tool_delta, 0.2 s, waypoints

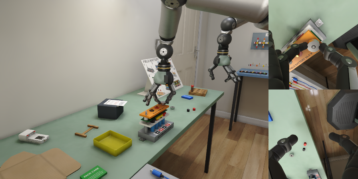R 512 251 1102, 0 100 1, 65 0 -76, 62, tips 0 -41 138, 23 102 129, 0 39 140, -23 101 131. L 136 298 852, 0 100 -2, 100 0 8, 21, tips 0 21 144, 23 -86 142, 0 -18 146, -23 -78 145. Base. Camera 428, 0 27 96, 100 1 0

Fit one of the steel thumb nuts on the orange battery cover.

R500500500500500500501t500500500i500500500m500501500r500502498 L502500500500500505501t500501500i500501501m500499500r500500500 B500500500
